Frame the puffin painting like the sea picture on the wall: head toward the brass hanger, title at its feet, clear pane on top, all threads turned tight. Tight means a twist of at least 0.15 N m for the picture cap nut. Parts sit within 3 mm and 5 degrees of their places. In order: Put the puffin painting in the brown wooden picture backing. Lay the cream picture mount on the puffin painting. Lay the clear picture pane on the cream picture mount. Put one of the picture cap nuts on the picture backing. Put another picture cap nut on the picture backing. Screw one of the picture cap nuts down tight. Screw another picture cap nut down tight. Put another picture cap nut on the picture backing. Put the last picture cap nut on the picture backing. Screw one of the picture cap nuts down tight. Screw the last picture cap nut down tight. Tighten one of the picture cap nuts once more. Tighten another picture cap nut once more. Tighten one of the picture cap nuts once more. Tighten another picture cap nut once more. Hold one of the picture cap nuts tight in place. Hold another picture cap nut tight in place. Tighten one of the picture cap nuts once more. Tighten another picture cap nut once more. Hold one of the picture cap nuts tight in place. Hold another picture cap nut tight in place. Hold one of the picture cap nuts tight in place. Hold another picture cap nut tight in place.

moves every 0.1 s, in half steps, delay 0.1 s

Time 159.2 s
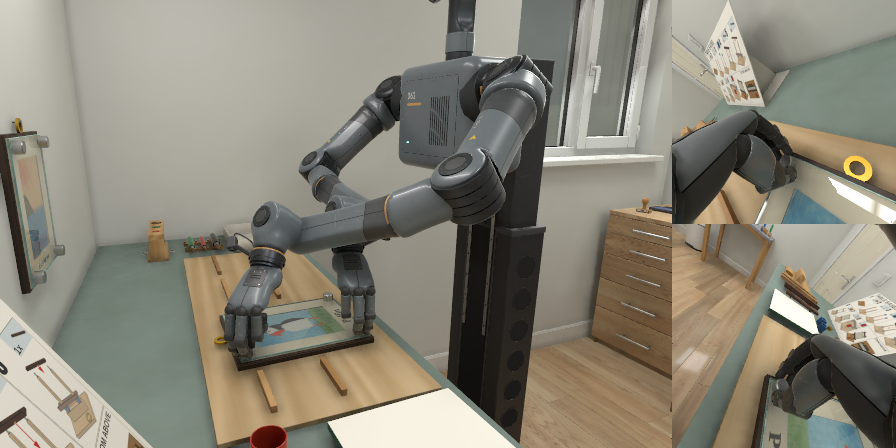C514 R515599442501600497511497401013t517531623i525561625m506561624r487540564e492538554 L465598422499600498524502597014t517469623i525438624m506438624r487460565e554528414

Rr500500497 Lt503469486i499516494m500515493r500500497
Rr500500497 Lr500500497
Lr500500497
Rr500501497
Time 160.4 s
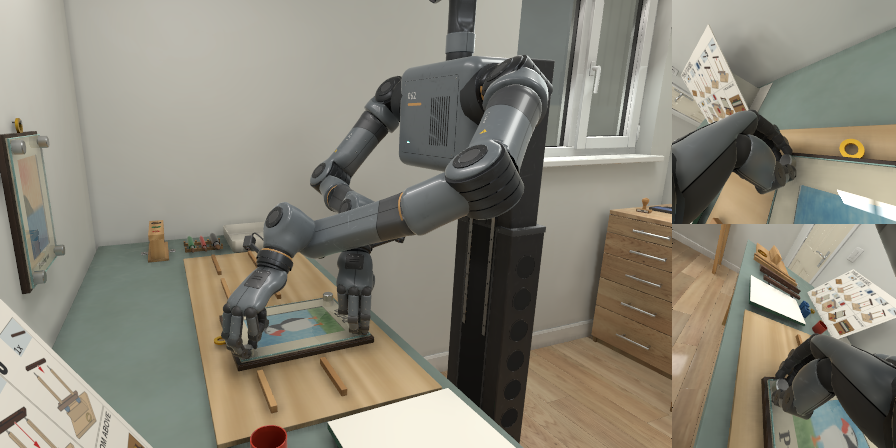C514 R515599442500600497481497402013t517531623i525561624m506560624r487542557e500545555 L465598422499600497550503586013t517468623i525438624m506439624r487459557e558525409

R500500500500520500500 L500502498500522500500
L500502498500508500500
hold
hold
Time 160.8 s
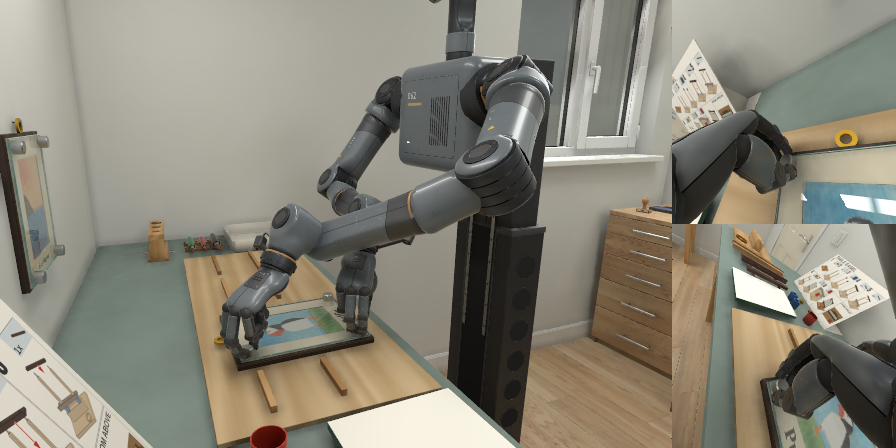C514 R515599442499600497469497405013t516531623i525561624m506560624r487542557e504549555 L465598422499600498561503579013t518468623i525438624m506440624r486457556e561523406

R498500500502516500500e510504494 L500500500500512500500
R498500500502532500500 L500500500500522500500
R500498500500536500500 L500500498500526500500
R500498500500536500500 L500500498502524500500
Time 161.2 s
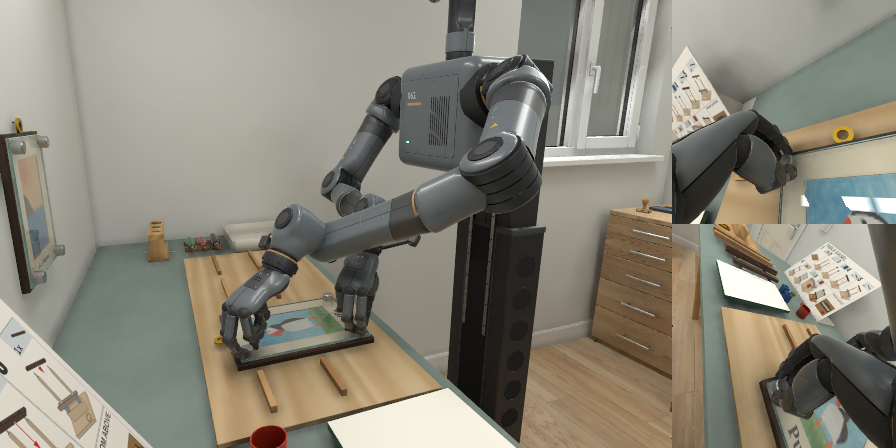C514 R515599442499600498455498411013t516531623i525561624m506560624r487542557e507550554 L465597422498600498569503572013t518468623i525438624m506440624r486457556e562522405

R500500500500536500500 L500502500500514500500t501469487i499517494m500513494
R500500500500534500500
R500500500500522500500
hold
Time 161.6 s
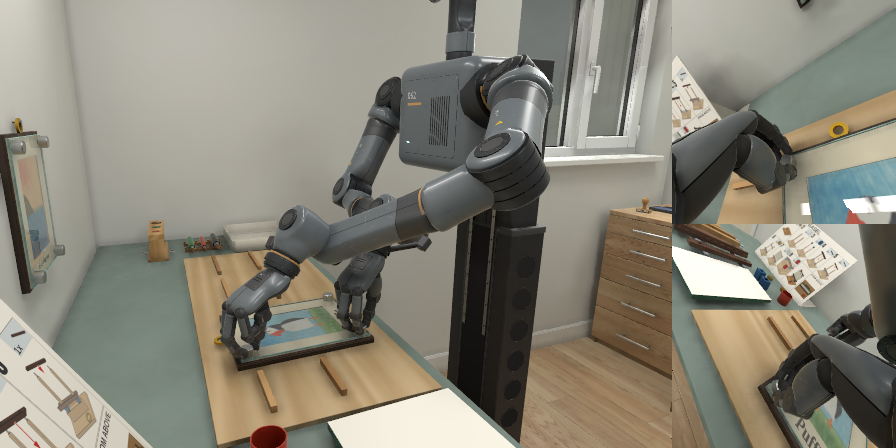C514 R516599442499600498434498425013t516531623i525561624m506560624r487542557e515554551 L465597422498600498575503566013t518468623i525437624m506439624r486457556e564521404

hold
R498500500500510500500 L498500500502512500500
R498500500500522500500 L498500498502522500500
R500500500500526500500e516504483 L500500498500526500500
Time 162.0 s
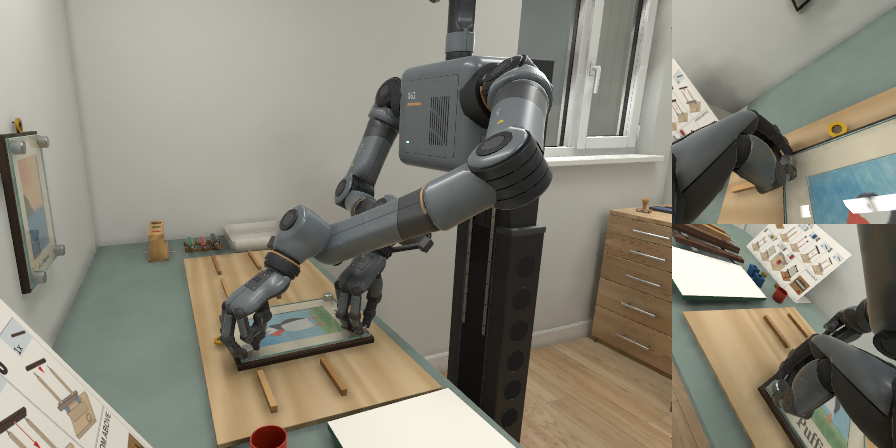C514 R515599442498600498429498430013t516531623i525561624m506560624r487542557e517554550 L465597422498600498579503561013t518468623i525438624m506439624r486457556e565520403

R500500500500522500500 L500500498500524500500
R498498500500514500500 L498500500500514500500t500470487
L500500500500506500500
hold
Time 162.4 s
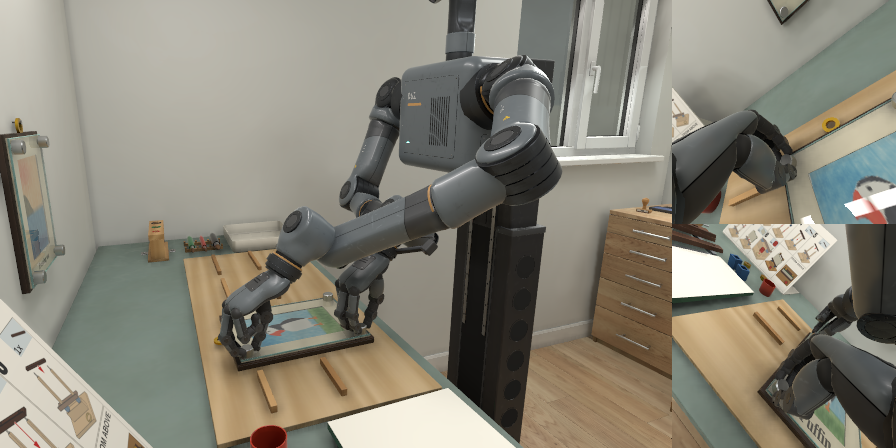C514 R515599442498600498420497440013t515531623i525560624m506560624r487542557e520555547 L465597422497600499586503551013t518468623i525437625m506439624r486457556e567518401

R500500502t507531487i499484494r500501499
hold
hold
R500500500502510500500 L500500500500514498500
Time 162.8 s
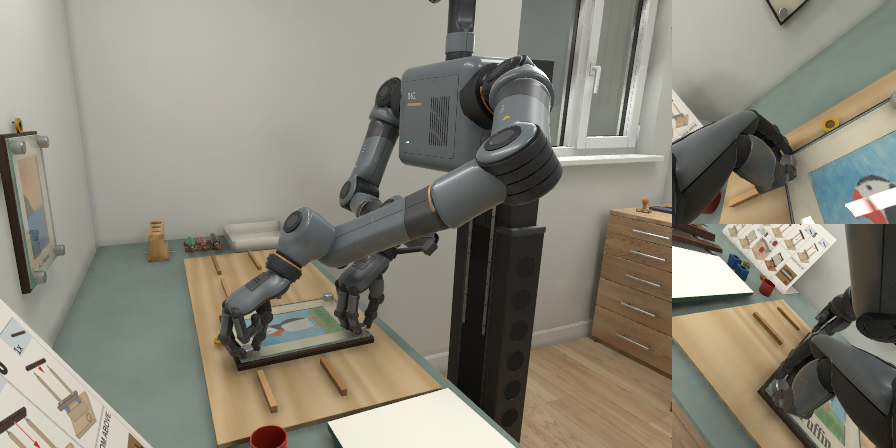C514 R515599442498600498420497440013t516531623i525561624m506560624r486543556e520555547 L465597422497600499586503550013t517468623i525437625m506439624r486457556e567518401

R500500500502522500500 L500500498500526498500e504480491
R500500500500526500500e508496481 L500500498500520500500
R500500500500524500500e494492480
R500498500500514500500
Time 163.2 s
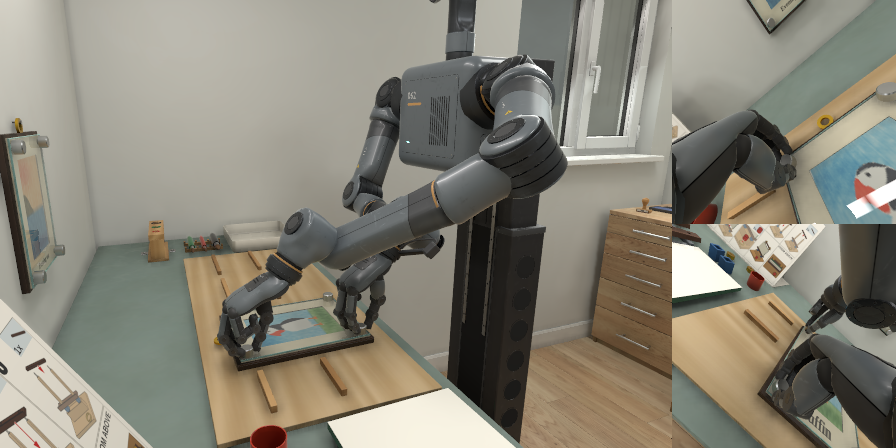C514 R515599442498600499413497451013t516531623i525561624m506560624r486543556e522555544 L465597422498600499592503539013t517468623i525437625m506439624r486457556e568516400

hold
hold
R500500500500514500500e497492487 L498500500500490500500
R500500500500526500500e497488477 L498500502500480500500
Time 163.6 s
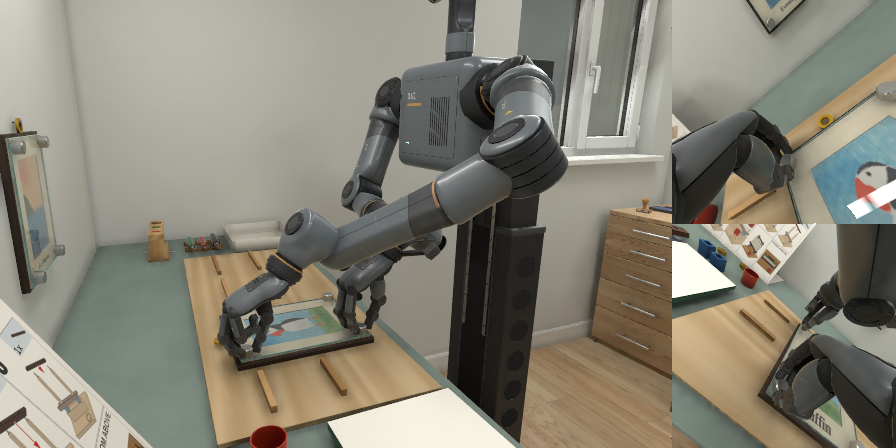C514 R515599442498600499410497457013t516531623i525561624m506560624r486543556e521554542 L465597421498600499592503540013t514468623i525437625m506440624r486457556e568516400

R500500500500518500500 L498500500500478500500t506471488i499518493
L500500500500480500500
R500500502500502500500 L500500500500488500500t507473490i499516494m500512494
Lt508470488i499518493m500514493
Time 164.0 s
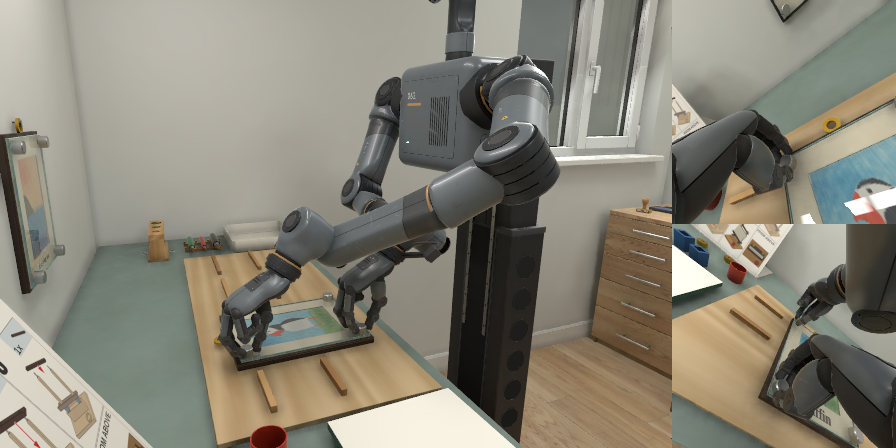C514 R515599442497600499406497467013t515531623i525561624m506560624r486543556e521553539 L465597422498600498584503554012t512468623i525438624m506439624r486457556e566518402

L500500500500498500500t509470487
Rt508531487
Lt510470487
hold
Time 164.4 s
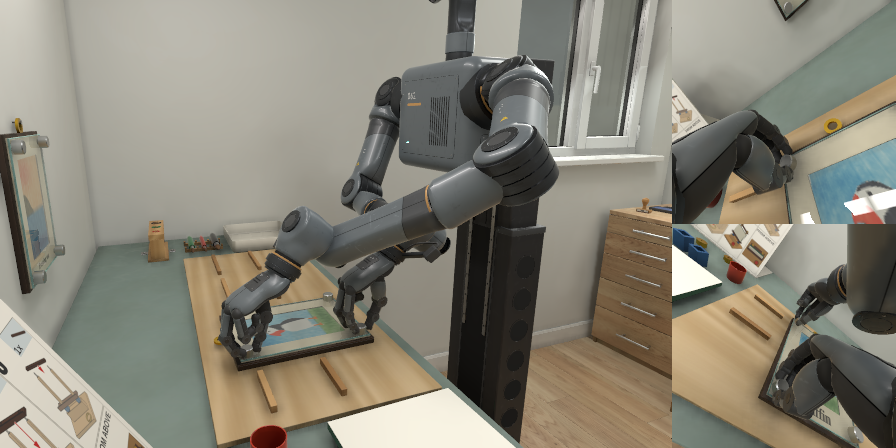C514 R515599442497600499406497467013t516531623i525561624m506560624r486543556e521553539 L465597422498600499584503554013t512468623i525438624m506440624r486457556e566519402

R500500500500504500500
R500500500500514498500e499492485
R500500500500524498500e497486477
R500500500500518500500
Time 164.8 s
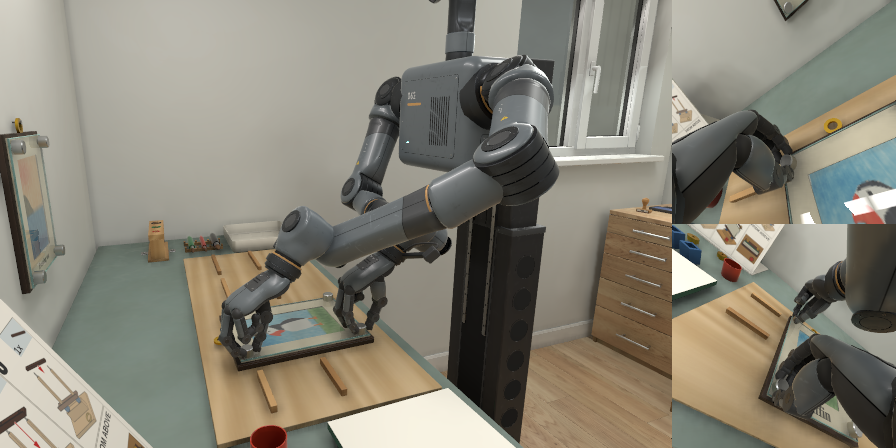C514 R515599442498600500404498473013t516531623i525561624m506560624r486543556e521552538 L465597421498600498584503554013t513468623i525438624m506440624r486457556e566518402

Lt510469487
R500500500500502500500
hold
hold
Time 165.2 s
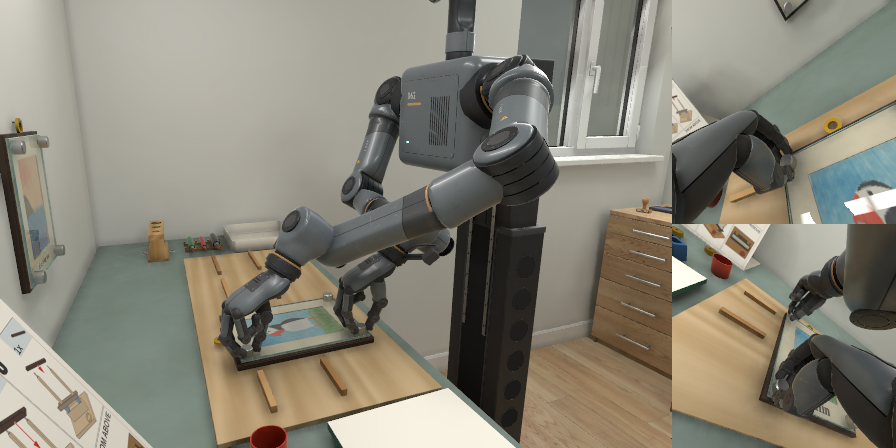C514 R515599442498600500402498479013t516531623i525561624m506560624r486543556e521551536 L465597421498600498584503554013t514468623i525438624m506440624r486457556e566518402

R502500500500514500500e497494487
R502500500500522500500t509531487e497488477 Lt510469487m500513494
R500500500500516500500
hold
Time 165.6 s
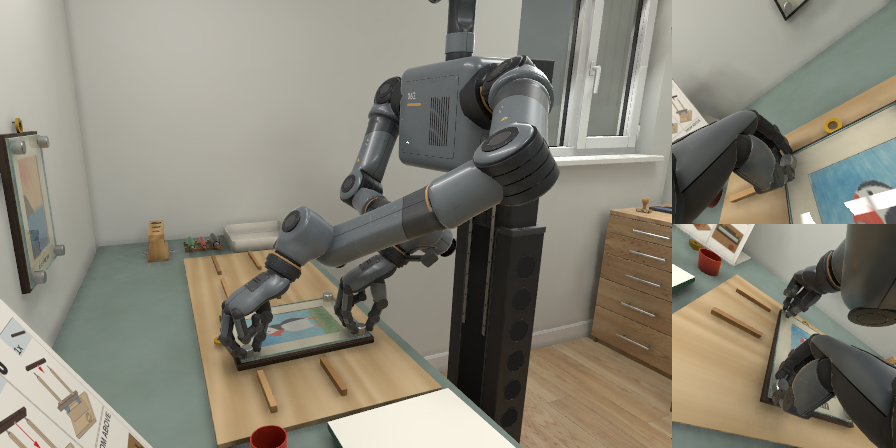C514 R515599442497600500401497488013t516531623i525561624m506561624r486543556e520550533 L465597421498600499584503554013t515468623i525438624m506440624r486457556e566519402

hold
R500498500500494500500t506523492i499487496m500489495e487494503 L500502502500498500500t507476491i499514495m500509496
R502498500500486500500t502508498i500496499m500496499e474492507 L500502502500494500500t502492498i500505499m500503499
R502498500500484500500t500499500i500501500m500501500 L500502502500492500500t500501500i500499500m500499500
